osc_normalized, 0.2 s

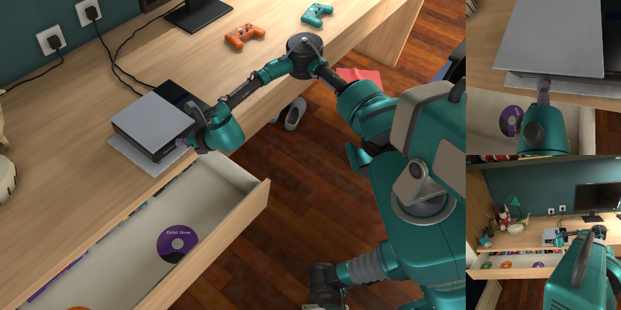R 532 -362 210, 72 -38 -58, -46 -89 0, 40. Camera 438 323 1026, -5 -61 -79, -100 6 2

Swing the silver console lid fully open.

[0.028, -0.024, 0.015, -0.005, -0.002, -0.003, -1.00]
